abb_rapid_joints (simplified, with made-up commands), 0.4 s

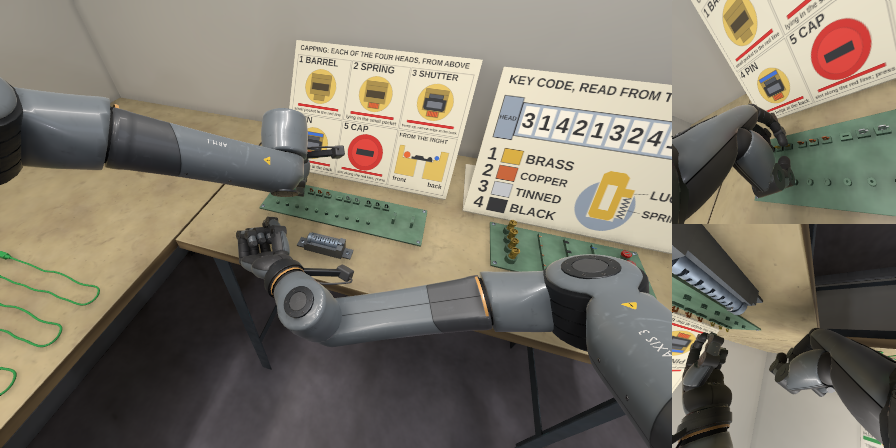R joints 64 25 -95 99 -37 -52 -42, 529 191 918, 81 37 45, 16 61 -78, 0, tips 38 63 102, 25 42 64, 6 40 65, -13 37 59. L joints 96 54 -110 98 58 -53 95, 683 145 860, 0 0 -100, -97 -23 0, 6, tips 17 -31 108, 25 -62 109, 6 -44 75, -13 -40 67. Torso joints 566. Base. Head 6 46. Camera 130 8 1322, 69 7 -72, 10 -99 0
T_ROB_R: MoveAbsJ [63.7,25.1,-94.8,98.7,-37.2,-51.8,-41.9], v10, fine, tool0;
T_ROB_R: g_MoveTo 0.0;
T_ROB_R: Set_thumb [37.7,63.2,102.3];
T_ROB_R: Set_index [24.8,42.4,64.4];
T_ROB_R: Set_middle [5.6,40.3,64.5];
T_ROB_R: Set_ring [-13.0,37.3,59.3];
T_ROB_L: MoveAbsJ [96.2,53.9,-110.4,97.8,58.3,-52.9,94.7], v10, fine, tool0;
T_ROB_L: g_MoveTo 5.6;
T_ROB_L: Set_thumb [17.0,-30.5,107.8];
T_ROB_L: Set_index [25.3,-61.6,109.3];
T_ROB_L: Set_middle [5.6,-43.6,74.7];
T_ROB_L: Set_ring [-13.1,-40.4,66.8];
Set_torso [566.2];
Set_base [0.0,0.0,0.0];
Set_head [5.7,46.0];

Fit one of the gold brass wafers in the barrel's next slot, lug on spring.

T_ROB_R: MoveAbsJ [63.7,25.1,-94.8,98.8,-37.3,-51.9,-41.9], v10, fine, tool0;
T_ROB_R: Set_thumb [37.0,64.4,101.7];
T_ROB_R: Set_index [24.8,42.0,63.8];
T_ROB_R: Set_middle [5.6,40.4,64.9];
T_ROB_R: Set_ring [-12.7,37.2,59.8];
T_ROB_L: MoveAbsJ [93.4,53.5,-111.3,90.2,60.9,-38.2,76.6], v100, fine, tool0;
T_ROB_L: g_MoveTo 6.1;
T_ROB_L: Set_thumb [17.1,-29.8,108.1];
T_ROB_L: Set_index [25.2,-61.7,109.3];
T_ROB_L: Set_middle [5.6,-43.6,74.8];
T_ROB_L: Set_ring [-13.1,-40.4,66.9];
Set_base [-0.3,0.0,0.0];
